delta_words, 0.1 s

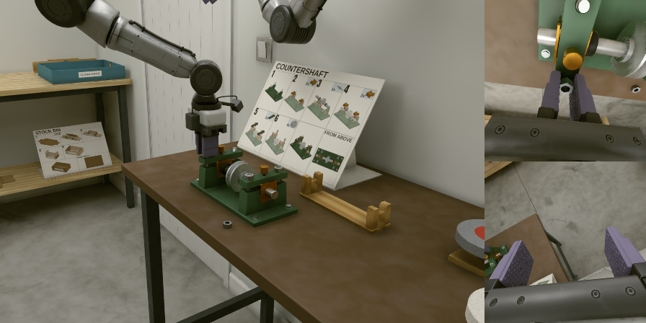R -108 -17 1452, -73 64 -21, -27 1 96, 94. L -79 332 984, 0 100 0, 57 0 -82, 16. Base. Camera 437, 1 34 94, 100 -2 0

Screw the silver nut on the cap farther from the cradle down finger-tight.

R right 0 L cw 7 open 15
